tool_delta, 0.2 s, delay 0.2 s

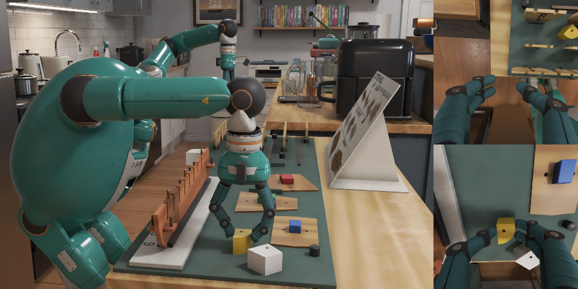R 45 338 783, 0 100 0, 99 0 -15, 29, tips 0 -23 146, 12 23 147, -12 22 147. L 39 220 1763, 0 100 -1, -16 -1 -99, 34, tips 0 26 145, 12 -25 147, -12 -25 147. Base. Camera 384, 0 23 97, 100 0 0

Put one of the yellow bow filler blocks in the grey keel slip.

R500500500500500500481t500510497i500492498m500492498 L500500500500500500501t500500501i500500500m500500500 B500500500
